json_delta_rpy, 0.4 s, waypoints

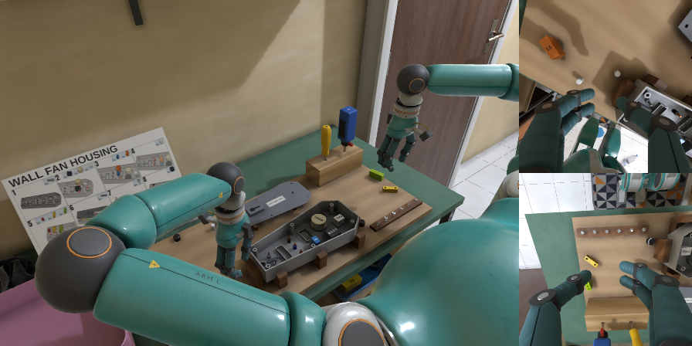R 415 -292 173, 0 1 -100, 0 100 1, 39, tips 0 -29 145, 12 28 147, -12 28 147. L 409 218 116, -3 1 -100, 48 -88 -2, 30, tips 0 24 145, 12 -23 146, -12 -23 146. Base. Camera -51 397 736, 70 -38 -60, -53 -85 -7

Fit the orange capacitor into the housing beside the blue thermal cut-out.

{"right": {"position": {"x": 0.1, "y": 0.1, "z": 0.1}, "thumb": {"thumb_x": 0.0, "thumb_y": 0.6, "thumb_z": 0.0}, "index": {"index_x": 0.0, "index_y": -0.6, "index_z": -0.1}, "middle": {"middle_x": 0.0, "middle_y": 0.2, "middle_z": 0.0}}, "left": {"position": {"x": 4.5, "y": 108.6, "z": -23.9}, "rotation": {"roll": 0.3, "pitch": -0.9, "yaw": 27.3}, "thumb": {"thumb_x": 0.0, "thumb_y": 0.2, "thumb_z": -0.3}, "index": {"index_x": 0.0, "index_y": -0.1, "index_z": -0.1}, "middle": {"middle_x": 0.0, "middle_y": -0.1, "middle_z": -0.1}}, "base": {"forward": -0.2, "left": -0.2, "turn_left": 0.0}}
